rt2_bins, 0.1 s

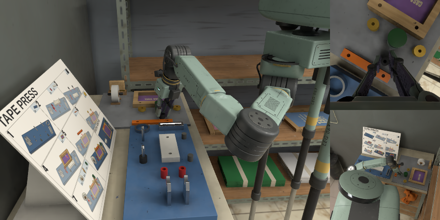R 568 -200 888, 10 -36 -93, -97 -26 0, 20. Base. Camera 864 661 1311, -31 -86 -42, -94 34 0

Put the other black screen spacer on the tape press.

0 128 128 133 128 128 128 236 128 128 128
